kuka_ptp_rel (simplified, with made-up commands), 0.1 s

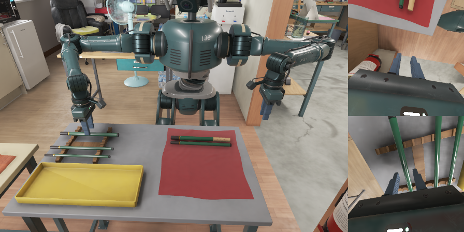R joints 102 85 -115 115 -95 78 -62, 358 -409 51, -1 -1 -100, 100 4 -1, 36. L joints 104 78 -101 133 94 -90 -36, 321 298 135, -1 0 -100, -100 0 1, 26. Torso joints 350. Base. Camera 1064 -5 595, -84 -6 -55, -7 100 0

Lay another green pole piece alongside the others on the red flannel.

R: PTP_REL {A1 -0.84, A2 -0.38, A3 -0.38, A4 -0.40, A5 -0.41, A6 -1.09, A7 0.07}
R: GRIP(10.0)
